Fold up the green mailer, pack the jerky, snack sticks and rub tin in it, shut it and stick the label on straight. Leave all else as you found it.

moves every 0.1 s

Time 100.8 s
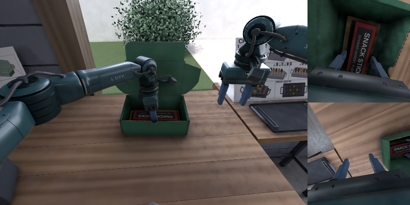C538 R558580345500600500400500505060e608535290 L500610363517599500497500400071e435550312

R480484514502532501500 L497451501
R481484514502533502496e484488511 L493454501500500501490
R481485514502532502500e484488510 L481458502501500503500
R481485514502532502496e483489510 L470462503502500504485
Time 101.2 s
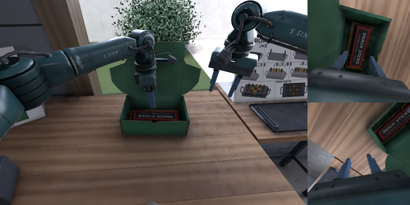C538 R548573352498600503416496554048e601531295 L496588364515599501497501400061e433540312

R480485514502532502500e482490510 L463465504503500505500
R481485514502533502496 L462466504503500505492
R481486514502532502500 L462466503503499505500
R481486514502532501494 L462466503503499506489e482477491
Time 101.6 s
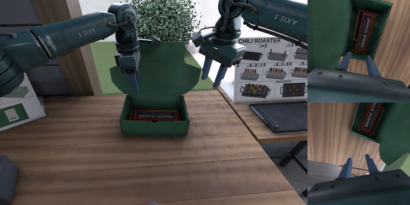C538 R540567358498600507450493586040e593527300 L480573365509599505498506400045e423532309

R481485515502532501500 L463466504504500506500
R482485516502532502500 L465467507504500505500
R486488525503527502500 L473475518504500504500
R491490535504520501500 L482485531504500503500
